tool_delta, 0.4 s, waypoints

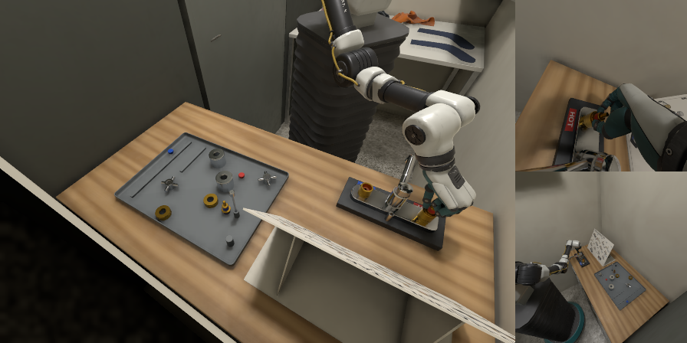R 405 507 296, 0 100 0, 64 0 -77, 6, tips 16 32 124, 16 60 124, 7 45 63, -10 43 56, -22 42 51. Base. Camera 589, -3 76 65, 100 4 0

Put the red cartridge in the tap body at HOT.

R500498480500500500514t499489500i500512501m500497504r500500504l500498504 B500500500
